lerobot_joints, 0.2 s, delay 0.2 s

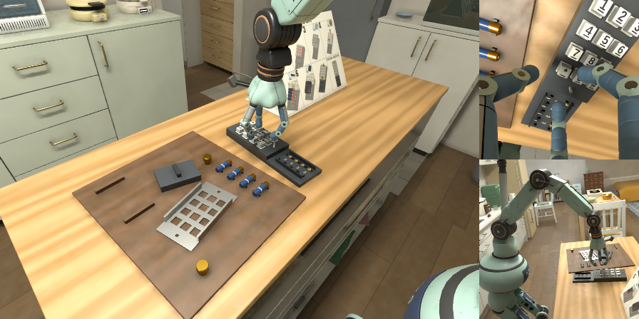R joints 12 33 96 3 39 84, 510 -115 83, 6 -1 -100, -15 -99 1, 48, tips 0 -33 147, 27 15 147, -28 16 147. Torso joints 262. Base. Camera 144 361 467, 52 -57 -63, -71 -70 4
{"j1.pos": 12.2, "j2.pos": 32.8, "j3.pos": 96.3, "j4.pos": 2.6, "j5.pos": 39.2, "j6.pos": 84.4, "grip.pos": 34, "thumb_x.pos": 0.0, "thumb_y.pos": -33.1, "thumb_z.pos": 146.8, "index_x.pos": 27.2, "index_y.pos": 15.5, "index_z.pos": 146.6, "middle_x.pos": -27.5, "middle_y.pos": 15.8, "middle_z.pos": 146.8, "t1.pos": 262.0, "forward.pos": 0.0, "left.pos": 0.0, "turn_left.pos": 0.0}

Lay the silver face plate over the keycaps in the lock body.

{"j1.pos": 5.9, "j2.pos": 31.1, "j3.pos": 99.1, "j4.pos": 0.8, "j5.pos": 39.1, "j6.pos": 66.4, "grip.pos": 96, "thumb_x.pos": 0.0, "thumb_y.pos": -76.5, "thumb_z.pos": 146.7, "index_x.pos": 66.8, "index_y.pos": 38.2, "index_z.pos": 147.0, "middle_x.pos": -66.1, "middle_y.pos": 38.4, "middle_z.pos": 147.0, "t1.pos": 261.9, "forward.pos": 0.0, "left.pos": 0.0, "turn_left.pos": 0.0}
